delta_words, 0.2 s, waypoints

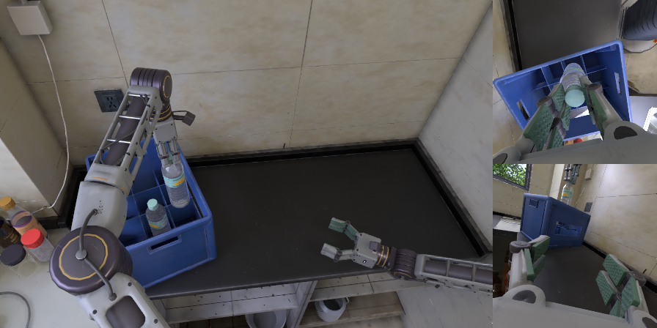R 276 940 534, -92 -1 40, 40 1 92, 88. L -205 676 631, 1 100 0, 43 0 -90, 27. Camera 1088, 1 75 67, 100 -1 0

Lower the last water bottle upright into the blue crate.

R right 0 tipaway 0 L right 5 down 25 near 1 tipaway 0 close 26
